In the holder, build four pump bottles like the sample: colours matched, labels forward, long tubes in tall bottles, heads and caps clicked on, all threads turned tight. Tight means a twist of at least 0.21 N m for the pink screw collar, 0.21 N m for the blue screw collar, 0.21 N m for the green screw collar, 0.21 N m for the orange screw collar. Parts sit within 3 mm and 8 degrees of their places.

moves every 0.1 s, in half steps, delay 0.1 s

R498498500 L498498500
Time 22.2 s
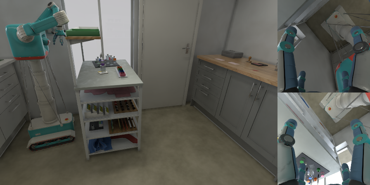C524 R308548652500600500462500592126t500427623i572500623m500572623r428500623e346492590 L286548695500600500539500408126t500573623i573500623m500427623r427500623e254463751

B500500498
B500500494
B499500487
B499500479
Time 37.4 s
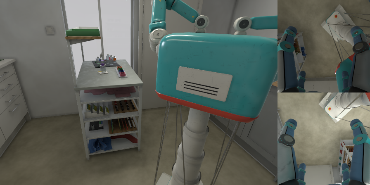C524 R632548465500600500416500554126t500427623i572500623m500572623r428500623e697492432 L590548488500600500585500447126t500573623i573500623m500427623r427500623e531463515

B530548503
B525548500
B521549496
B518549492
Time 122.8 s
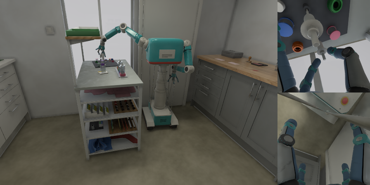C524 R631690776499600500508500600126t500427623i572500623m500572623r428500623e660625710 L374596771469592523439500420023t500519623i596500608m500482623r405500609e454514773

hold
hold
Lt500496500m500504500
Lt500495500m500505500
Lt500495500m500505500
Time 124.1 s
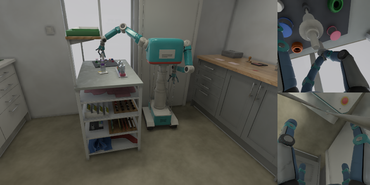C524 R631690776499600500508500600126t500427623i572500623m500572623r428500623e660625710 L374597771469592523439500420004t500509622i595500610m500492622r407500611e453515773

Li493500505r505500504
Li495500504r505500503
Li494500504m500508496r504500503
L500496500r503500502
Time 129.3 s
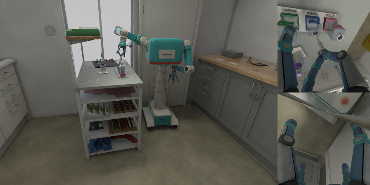C524 R631690776499600500508500600126t500427623i572500623m500572623r428500623e660625710 L458572639488593466593498462001t500508622i575500622m500493622r415500618e442520727

L502526500
L502538500
L500548500
L500548500
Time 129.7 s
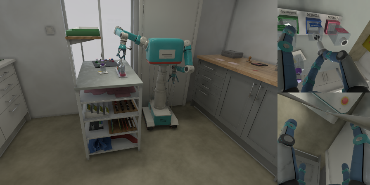C524 R631690776499600500508500600126t500427623i572500623m500572623r428500623e660625710 L458580639487593466593498462001t500508622i575500622m500493622r415500618e442520726

L500542500
L502536500
L500534502
L500528500
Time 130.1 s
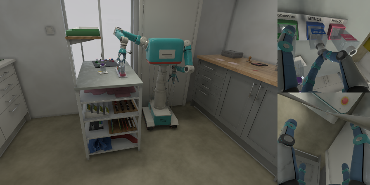C524 R631690776499600500508500600126t500427623i572500623m500572623r428500623e660625710 L458589639487593466593498462001t500508622i575500622m500493622r415500618e441523724

L500522500
L500512500
hold
hold
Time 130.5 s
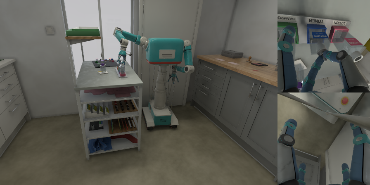C524 R631690776499600500508500600126t500427623i572500623m500572623r428500623e660625710 L458593639487593465592498462001t500508622i575500622m500493622r415500618e441524723

Lt500496498m500507496
Lt500499499m500502499
Lt500501500m500499500
Lt500502500m500498500
Lt500503500m500496500
Lt500504500m500495500
Lt500509501i510500495m500491501r494500496
Lt500507501i512500494r495500497
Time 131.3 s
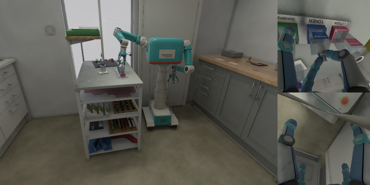C524 R631690776499600500508500600126t500427623i572500623m500572623r428500623e660625710 L458594639487593466592498462010t500512622i575500622m500488622r415500618e441524723

Li514500491r491500493
Li511500492
Lt500501500i510500493
Li506500496m500499500r496500497
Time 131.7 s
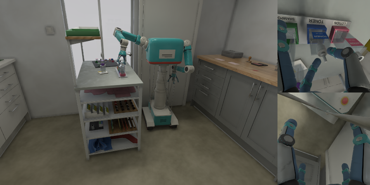C524 R631690776499600500508500600126t500427623i572500623m500572623r428500623e660625710 L458594639487593466592498462022t500518623i589500614m500482623r408500612e441524723

L500494500i504500497
L500474502
L497452508502502498500r498500498
L492440521507504495500
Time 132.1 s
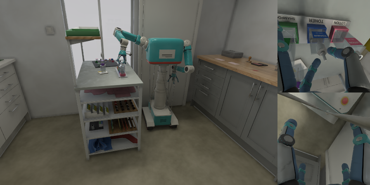C524 R631690776499600500508500600126t500427623i572500623m500572623r428500623e660625710 L458592639487593466593498462024t500519623i596500609m500482623r405500610e441523724

L484438539511504493500
L468446559513508493500
L452460578513510493500
L443472587513512495500
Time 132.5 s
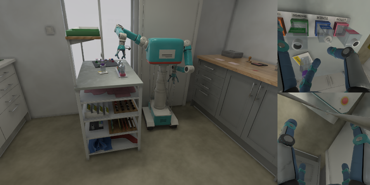C524 R631690776499600500508500600126t500427623i572500623m500572623r428500623e660625710 L454580648490596472591497458024t500519623i596500609m500481623r406500610e444514732

L439484591513514495500
L435492592510514497500
L433496592508512497500
L435498592508512497500
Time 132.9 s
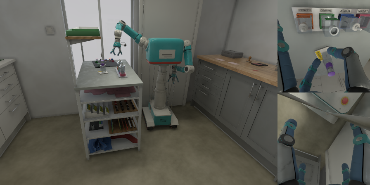C524 R631690776499600500508500600126t500427623i572500623m500572623r428500623e660625710 L441576667491598481586498450024t500519623i596500609m500481623r406500610e450505747

L435498592508514499500
L433500592506514501500
L433500592504514500500e524494546
L435502592502514500500e522496542
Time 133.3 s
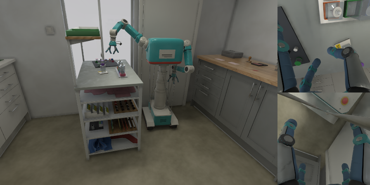C524 R631690776499600500508500600126t500427623i572500623m500572623r428500623e660625710 L427576687491599487581499442024t500519623i596500609m500481623r406500610e456502760

L435502590502514502500
L433502590500514504500
L433504592498512504500
L433504592495512506500
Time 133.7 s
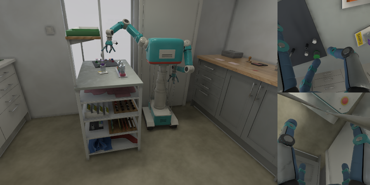C524 R631690776499600500508500600126t500427623i572500623m500572623r428500623e660625710 L412577707489599488574500433024t500519623i596500609m500481623r406500610e460503769

L433504590495514506500
L435504588495512506500
L438504584495512506500
L449504569495510506500e500520520
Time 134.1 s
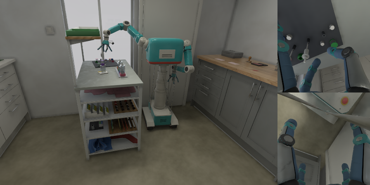C524 R631690776499600500508500600126t500427623i572500623m500572623r428500623e660625710 L398578727485598485568500427024t500519623i596500609m500481623r406500610e461508779

L465502549498506504500
L482500524
hold
hold
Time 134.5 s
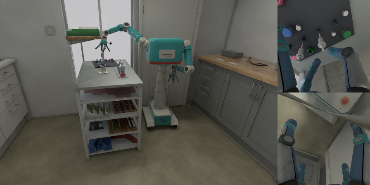C524 R631690776499600500508500600126t500427623i572500623m500572623r428500623e660625710 L389579739481597484564500423024t500519623i596500609m500481623r406500610e461512782

hold
L500496498
L500500498
L498516498498502500500
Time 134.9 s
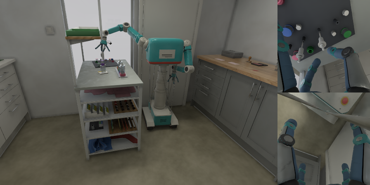C524 R631690776499600500508500600126t500427623i572500623m500572623r428500623e660625710 L389579739481597484564500423024t500519623i596500609m500481623r406500610e461512782

L496532496
L494540495
L493538493
L496524496
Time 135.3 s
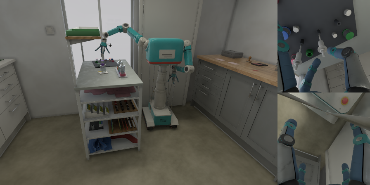C524 R631690776499600500508500600126t500427623i572500623m500572623r428500623e660625710 L388587738481597483564499423024t500519623i596500609m500481623r406500610e459514782

hold
hold
Lt500496500m500504500
Lt500495500
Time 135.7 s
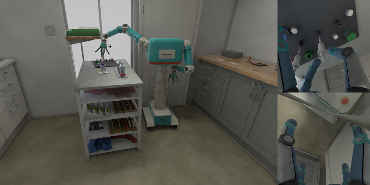C524 R631690776499600500508500600126t500427623i572500623m500572623r428500623e660625710 L388589737481597483564499423024t500519623i596500609m500482623r406500610e458516781

Lt500495500m500505500
Lt500495500m500505500
Lt500495500m500505500
Lt500496500m500505500
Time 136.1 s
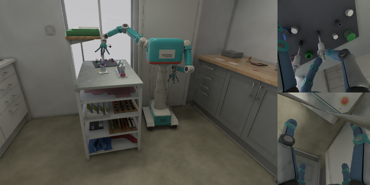C524 R631690776499600500508500600126t500427623i572500623m500572623r428500623e660625710 L388589737481597483564499423012t500512623i596500609m500487623r406500610e458516781

Lt500497498m500505498r499500499
Lt500499500m500502500r498500498
Lt500497499m500505498r499500499
Lt500493497i497500502m500509495r501500501
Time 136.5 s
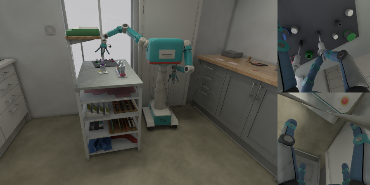C524 R631690776499600500508500600126t500427623i572500623m500572623r428500623e660625710 L388589738481597483564499423005t500509623i596500609m500491623r406500611e458516781

Li494500505r504500503
Li493500506r506500504
L500494498i495500504m500508496r506500504
L500480498t500494497i496500502r506500504
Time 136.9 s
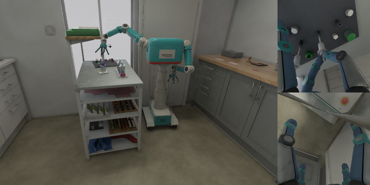C524 R631690776499600500508500600126t500427623i572500623m500572623r428500623e660625710 L388589737481597483564499423002t500508623i589500615m500492622r411500615e458516781

L500464500i497500502r506500504
L500456500i498500501r506500503
L500458500i495500503r506500503
L500472500
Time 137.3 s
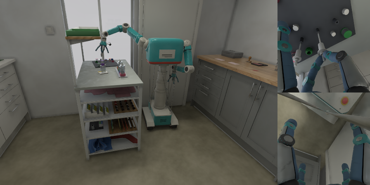C524 R631690776499600500508500600126t500427623i572500623m500572623r428500623e660625710 L388581737481597483564499423002t500507622i585500617m500492622r418500619e459514781

Lt500495497m500507496r504500502
Lr502500501
Lt500496498
L500496496500498500500t500495497
L507482489m500508496
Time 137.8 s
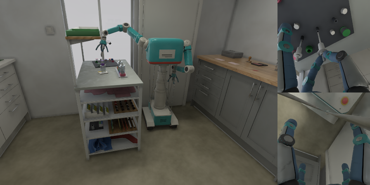C524 R631690776499600500508500600126t500427623i572500623m500572623r428500623e660625710 L388579738481597483564499423002t500507622i581500620m500492622r422500621e460513781

L518468478502496498500t500494497i499500500r501500501
L538454457505490494500r502500501
L552446439507486493500i498500501e511462473
L561444428507486491500i497500501e511458467
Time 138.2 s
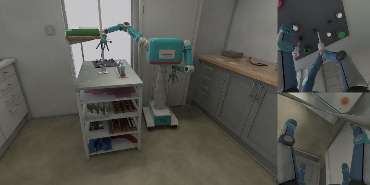C524 R631690776499600500508500600126t500427623i572500623m500572623r428500623e660625710 L392573732484597484567499426002t500507622i580500620m500492622r423500621e461510780

L566446422507484491500
L568452420507484493500t500496498m500507497r499500500
L570458418505484494500i501500500m500506497r498500499
L572466417503484494500i503500499r497500498
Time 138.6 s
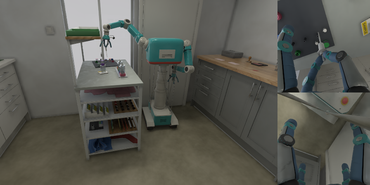C524 R631690776499600500508500600126t500427623i572500623m500572623r428500623e660625710 L406562716491599488575499434002t500507623i577500621m500492623r424500622e463502773

L573472415500484496500t500497498i504500498m500505497r496500498
L571480412498484498500t500498499i505500497m500503498r495500497
L573486413498484500500i506500497r494500497e494486461
L575488411496484500500t500497498i505500497m500505498r495500497e494486457
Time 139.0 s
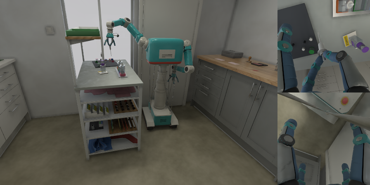C524 R631690776499600500508500600126t500427623i572500623m500572623r428500623e660625710 L422557698495599488582498443002t500508623i581500619m500492622r420500619e462498766

L575490411496484500500t500495497i501500499m500507496r498500499
L573492413496484502500t500494497i498500501m500508496r502500501
L573494413494484503500i495500503m500509495r505500503
L573498415492484503500i494500503r506500503
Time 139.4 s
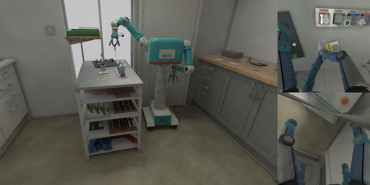C524 R631690776499600500508500600126t500427623i572500623m500572623r428500623e660625710 L438555679496599486589497454002t500507622i584500618m500492622r416500617e460496756

L570500418492486503500r506500503
L557502433494488503500i496500502m500508496
L539504452494490503500
L520502476
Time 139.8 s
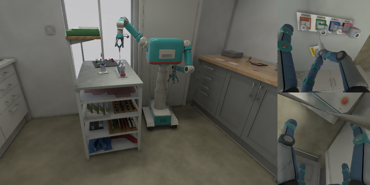C524 R631690776499600500508500600126t500427623i572500623m500572623r428500623e660625710 L453555662494598481593498463002t500507623i578500621m500492622r423500621e457496744

Lt500496498i501500500m500507497r499500500
Li502500499m500506497r498500499
Li502500499r498500499
L500498500t500497498i503500498m500504497r497500498
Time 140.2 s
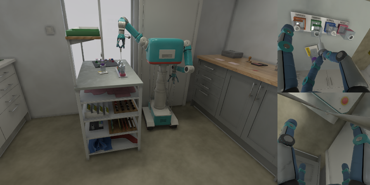C524 R631690776499600500508500600126t500427623i572500623m500572623r428500623e660625710 L456555658494598479594498465002t500507623i578500621m500492623r422500621e457496742

Li505500497m500503498r495500497
L496500500t500498499i506500497m500502499r494500497
L490502501500500504500t500496498m500507497
L488508501t500495497i499500500m500509495r501500500
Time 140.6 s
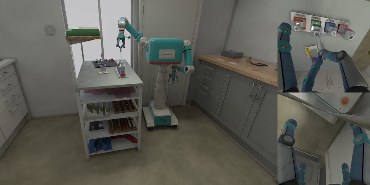C524 R631690776499600500508500600126t500427623i572500623m500572623r428500623e660625710 L455556658494597479594498465003t500508623i584500618m500491623r416500618e457496742

L494516499t500494497r504500502
L498528500i496500502m500508496r505500503
L500542500i495500503r505500503
L500554500r505500502e481520492
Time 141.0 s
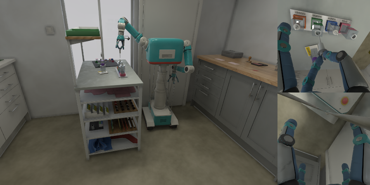C524 R631690776499600500508500600126t500427623i572500623m500572623r428500623e660625710 L454560658493597478594500465002t500507622i581500619m500492622r419500619e456497742

L500566500e477526490
L500566500t500496497i498500501m500507496
L502554500t500496498i500500499m500506497r499500500
L502544500i501500499r497500499e481524490
